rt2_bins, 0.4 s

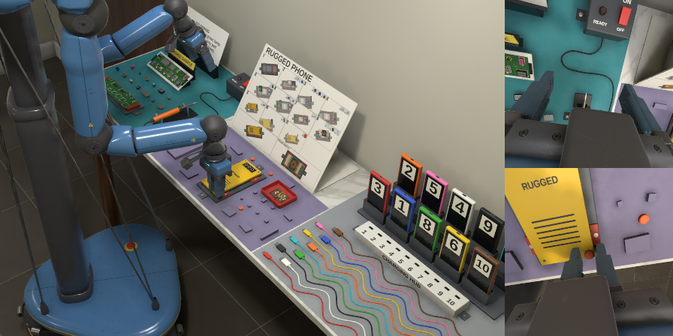R 373 -222 835, 0 0 -100, 45 -90 0, 22. L 402 269 968, 34 6 -94, 45 -89 11, 94. Base. Camera 189 -1775 2235, 14 75 -65, 98 -18 0

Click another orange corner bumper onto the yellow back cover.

0 142 115 137 128 128 128 196 128 128 128 128 128 128 0 128 128 128
